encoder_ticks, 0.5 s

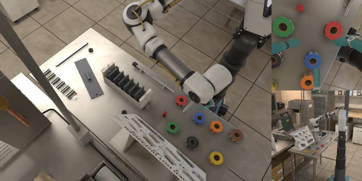R joints 63 39 -81 108 -108 96 87, 375 -105 132, -12 -9 -99, -94 32 8, 78, tips 0 -46 200, 39 23 199, -39 22 200. Torso joints 537. Base. Camera 855 -137 998, -43 -22 -88, -48 87 1
2768,2490,1123,3282,818,3139,3035,78,0,-46,200,39,23,199,-39,22,200,537,0,0,2048

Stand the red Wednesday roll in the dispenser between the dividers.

2799,2492,1005,3319,786,3120,2482,78,0,-46,200,39,23,199,-39,22,200,537,0,0,2048
